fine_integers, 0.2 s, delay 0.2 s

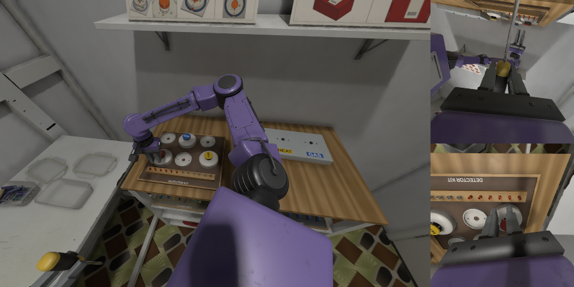R 500 -276 105, -1 0 -100, 86 51 -1, 20. L 397 81 193, 1 -100 -6, 100 1 0, 29. Base. Head -62 49. Camera 87 -69 647, 30 -58 -76, -89 -46 0
50022,-27605,10451,-15447,-27251,155,1973,39705,8069,19348,12456,12567,-11798,2874,0,0,0,-10906,8562

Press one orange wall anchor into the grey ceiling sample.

54138,-25276,7250,-18002,-25760,83,1915,39657,8057,19355,12457,12557,-11808,4,1,0,6,-10904,8562
